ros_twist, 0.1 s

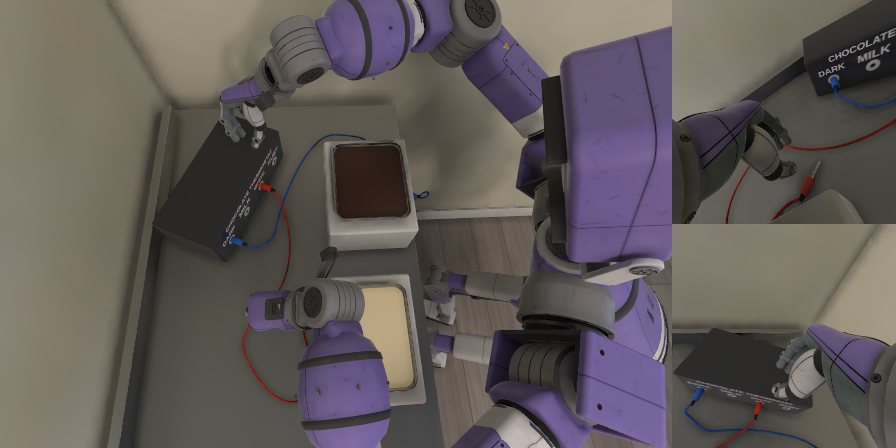R 670 -44 198, 0 26 -97, 98 -20 -6, 24, tips 15 27 125, 23 66 125, 6 66 126, -10 40 66. L 522 214 56, 2 -5 -100, -94 -35 0, 26, tips 15 -24 124, 23 -65 125, 6 -65 126, -10 -41 66. Base. Camera 397 280 749, 10 -36 -93, -94 -33 3

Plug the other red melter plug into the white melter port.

right_twist: {linear: {x: 0.000, y: 0.000, z: 0.000}, angular: {x: 0.00, y: 0.00, z: 0.00}}
right_gripper: {position: 0.025}
right_thumb: {thumb_x: 0.000, thumb_y: 0.000, thumb_z: 0.000}
right_index: {index_x: 0.000, index_y: 0.000, index_z: 0.000}
right_middle: {middle_x: 0.000, middle_y: 0.000, middle_z: 0.000}
right_ring: {ring_x: 0.000, ring_y: 0.000, ring_z: 0.000}
left_twist: {linear: {x: 0.000, y: 0.000, z: 0.000}, angular: {x: 0.00, y: 0.00, z: 0.00}}
left_gripper: {position: 0.041}
left_thumb: {thumb_x: -0.004, thumb_y: -0.013, thumb_z: 0.012}
left_index: {index_x: 0.003, index_y: 0.010, index_z: 0.001}
left_middle: {middle_x: -0.005, middle_y: 0.010, middle_z: -0.006}
left_ring: {ring_x: 0.000, ring_y: 0.000, ring_z: 0.000}
cmd_vel: {linear: {x: 0.000, y: 0.000}, angular: {z: 0.00}}
